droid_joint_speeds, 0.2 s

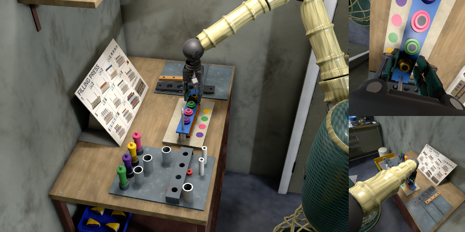R joints 153 33 22 109 -44 -62 -57, 681 -276 113, 0 1 -100, 100 0 0, 45. Torso joints 475. Camera 405 997 1140, 21 -72 -66, -97 -25 -3

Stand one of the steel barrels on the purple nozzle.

[0.04, -0.09, 0.10, -0.09, 0.13, -0.13, 0.00, 0.59, 0.000]
